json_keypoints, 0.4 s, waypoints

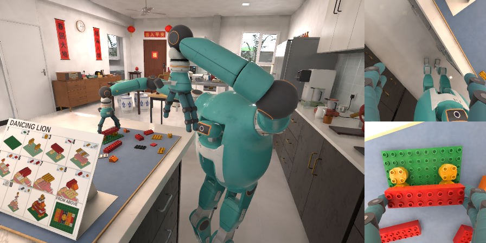R 465 -545 69, -1 -1 -100, -90 -43 2, 121, tips 0 -70 146, 12 68 147, -12 69 147. L 414 147 322, 0 0 -100, 0 -100 0, 126, tips 0 75 145, 12 -74 147, -12 -74 147. Base. Camera 734 622 502, -55 -78 -31, -82 57 4
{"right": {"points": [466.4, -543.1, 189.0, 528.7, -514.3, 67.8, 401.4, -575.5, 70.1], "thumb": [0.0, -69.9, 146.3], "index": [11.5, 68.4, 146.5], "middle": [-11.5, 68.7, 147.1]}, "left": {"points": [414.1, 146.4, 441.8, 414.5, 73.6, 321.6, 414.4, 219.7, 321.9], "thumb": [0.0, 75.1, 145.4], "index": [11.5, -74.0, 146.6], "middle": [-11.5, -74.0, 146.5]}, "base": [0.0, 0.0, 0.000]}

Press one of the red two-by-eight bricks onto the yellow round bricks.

{"right": {"points": [466.9, -545.0, 185.0, 523.3, -518.1, 64.6, 409.4, -572.9, 65.3], "thumb": [0.0, -33.6, 149.8], "index": [11.5, 38.3, 150.6], "middle": [-11.5, 39.7, 151.1]}, "left": {"points": [414.3, 146.3, 441.7, 414.7, 73.5, 321.5, 414.6, 219.6, 321.8]}, "base": [0.1, 0.1, 0.000]}
